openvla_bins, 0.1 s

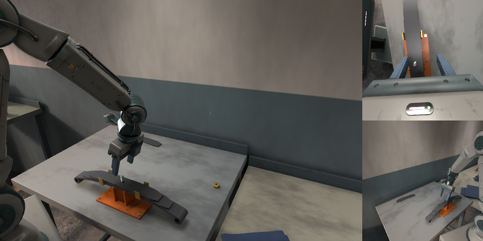R -194 149 771, -26 80 54, 48 -38 79, 64. Base. Camera 575, -3 -91 -41

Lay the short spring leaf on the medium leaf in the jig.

129 121 144 129 129 131 149 128 128 128
